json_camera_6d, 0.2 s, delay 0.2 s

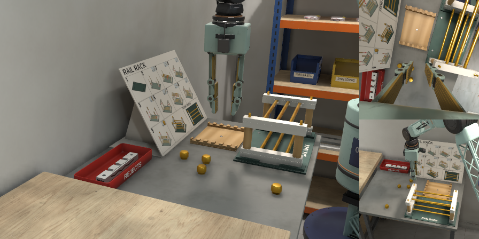R 134 -43 1207, -1 94 34, 96 11 -27, 45. Base. Camera 1316, 3 -95 -32
{"arm": {"position": [0.134, -0.043, 1.207], "rotation": [0.291, -0.323, 0.900, 0.957, 0.105, -0.271], "gripper": 0.045}, "base": [0.000, 0.000, 0.000]}

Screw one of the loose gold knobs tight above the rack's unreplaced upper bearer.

{"arm": {"position": [0.086, 0.040, 1.194], "rotation": [-0.102, -0.326, 0.940, 0.994, -0.011, 0.104], "gripper": 0.045}, "base": [0.000, 0.000, 0.000]}
